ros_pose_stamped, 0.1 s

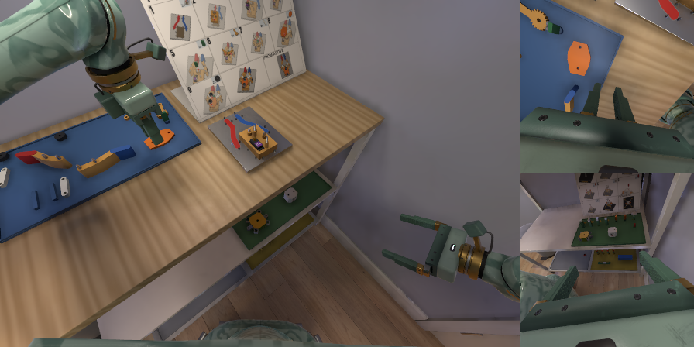R 381 -344 697, 55 65 -52, 77 -64 2, 110. L 513 233 913, 1 -1 -100, -68 -73 0, 24. Base. Camera 194 1 1235, 57 1 -82, 2 -100 0
right_pose: {position: {x: 0.3811, y: -0.3442, z: 0.6972}, orientation: {x: -0.787, y: -0.376, z: -0.445, w: 0.202}}
right_gripper: {position: 0.1100}
left_pose: {position: {x: 0.5132, y: 0.2332, z: 0.9128}, orientation: {x: 0.930, y: -0.367, z: 0.006, w: 0.001}}
left_gripper: {position: 0.0239}
base: {forward: 0.0000, left: 0.0000, turn_left: 0.000}

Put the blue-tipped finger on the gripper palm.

right_pose: {position: {x: 0.3811, y: -0.3442, z: 0.6969}, orientation: {x: -0.787, y: -0.376, z: -0.445, w: 0.201}}
left_pose: {position: {x: 0.5056, y: 0.2899, z: 0.9073}, orientation: {x: 0.938, y: -0.347, z: 0.004, w: -0.003}}
